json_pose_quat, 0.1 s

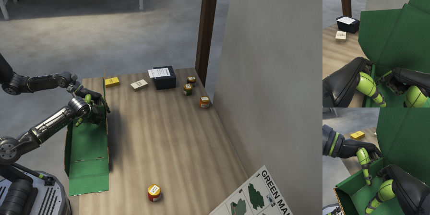R 471 129 46, -42 18 -89, 73 65 -21, 69, tips 12 -15 121, 15 97 126, 5 40 64, -9 37 59, -21 38 54. L 509 173 56, 33 -70 -63, -83 -53 16, 70, tips 9 16 120, 17 -97 126, 5 -41 62, -9 -38 58, -21 -37 55. Base. Camera 824 -826 989, -1 75 -67, 100 2 1
{"right": {"position": [0.471, 0.129, 0.046], "rotation": [0.233, -0.415, -0.879, 0.007], "gripper": 0.069, "thumb": [0.012, -0.015, 0.121], "index": [0.015, 0.097, 0.126], "middle": [0.005, 0.040, 0.064], "ring": [-0.009, 0.037, 0.059], "little": [-0.021, 0.038, 0.054]}, "left": {"position": [0.509, 0.173, 0.056], "rotation": [0.265, 0.808, -0.405, 0.336], "gripper": 0.070, "thumb": [0.009, 0.016, 0.120], "index": [0.017, -0.097, 0.126], "middle": [0.005, -0.041, 0.062], "ring": [-0.009, -0.038, 0.058], "little": [-0.021, -0.037, 0.055]}, "base": [0.000, 0.000, 0.000]}

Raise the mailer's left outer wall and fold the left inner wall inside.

{"right": {"position": [0.462, 0.147, 0.042], "rotation": [0.240, -0.406, -0.881, 0.013], "gripper": 0.073, "index": [0.022, 0.106, 0.124], "ring": [-0.010, 0.037, 0.059], "little": [-0.020, 0.037, 0.055]}, "left": {"position": [0.510, 0.168, 0.055], "rotation": [0.268, 0.807, -0.407, 0.335], "gripper": 0.068, "thumb": [0.009, 0.015, 0.120], "index": [0.017, -0.094, 0.127], "middle": [0.005, -0.041, 0.067], "ring": [-0.009, -0.038, 0.059], "little": [-0.020, -0.037, 0.054]}, "base": [0.000, 0.000, 0.001]}
